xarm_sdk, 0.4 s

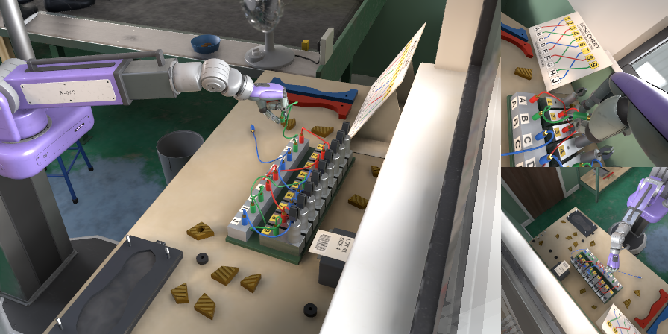R 748 247 196, 34 10 -94, 66 68 31, 0, tips 15 37 122, 17 60 122, 7 33 70, -8 29 65, -17 31 57. Base. Camera 1186 -884 962, -34 72 -61, 92 40 -4
arm.set_servo_cartesian([748.0, 247.5, 196.4, 161.6, 9.6, 132.4])
arm.set_gripper_position(0)
arm.move_thumb(15.1, 36.9, 122.3)
arm.move_index(16.6, 60.3, 122.0)
arm.move_middle(7.1, 32.7, 70.5)
arm.move_ring(-7.7, 28.9, 64.8)
arm.move_little(-16.7, 30.8, 57.2)
base.move(0.0, 0.0, 0.0)

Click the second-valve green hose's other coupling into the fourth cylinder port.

arm.set_servo_cartesian([795.3, 229.5, 189.3, 168.5, 30.8, 148.8])
arm.move_thumb(17.0, 54.9, 115.4)
arm.move_index(19.0, 43.3, 116.9)
arm.move_middle(7.1, 32.7, 70.2)
arm.move_ring(-8.0, 29.1, 62.8)
arm.move_little(-15.9, 30.8, 58.1)
